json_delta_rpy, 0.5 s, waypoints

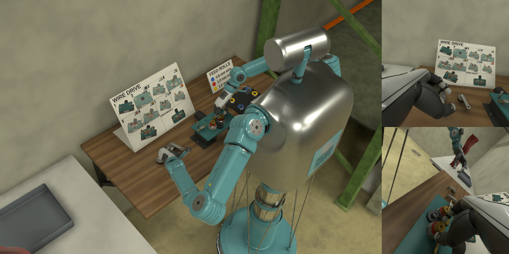R 401 -42 119, 0 -2 -100, 9 100 -2, 16, tips 15 24 125, 15 69 125, 6 43 71. L 350 315 157, 26 -70 -67, -94 -35 0, 22, tips 15 -29 125, 24 -66 126, 6 -65 126. Base. Camera -483 970 1461, 50 -46 -73, -67 -74 0

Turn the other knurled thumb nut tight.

{"right": {"position": {"x": 0.3, "y": 2.1, "z": -0.7}, "rotation": {"roll": 0.8, "pitch": 0.4, "yaw": 56.8}, "thumb": {"thumb_x": 0.2, "thumb_y": 0.2, "thumb_z": 0.0}, "index": {"index_x": -0.2, "index_y": -0.1, "index_z": 0.0}, "middle": {"middle_x": 0.0, "middle_y": 0.0, "middle_z": 2.0}}, "left": {"position": {"x": 0.2, "y": 0.1, "z": -0.2}, "rotation": {"roll": -0.1, "pitch": 0.0, "yaw": 0.0}, "thumb": {"thumb_x": 0.0, "thumb_y": -0.1, "thumb_z": 0.0}, "index": {"index_x": 0.0, "index_y": -0.5, "index_z": 0.0}, "middle": {"middle_x": 0.0, "middle_y": 0.4, "middle_z": 0.0}}, "base": {"forward": 0.0, "left": -0.1, "turn_left": 0.0}}
